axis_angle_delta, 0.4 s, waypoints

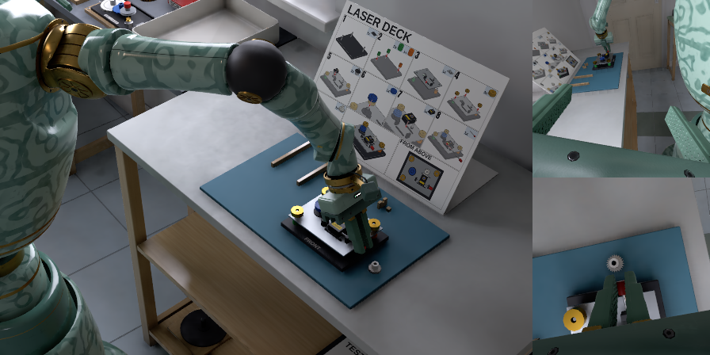R 159 -714 60, -21 -37 -91, -87 49 0, 11. L 392 42 256, -40 -89 -22, -80 45 -39, 110. Base. Camera -965 -903 1195, 72 24 -65, 32 -95 0

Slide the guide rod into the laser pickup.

right position: 0.4 0.9 0.0; gripper: 0.0
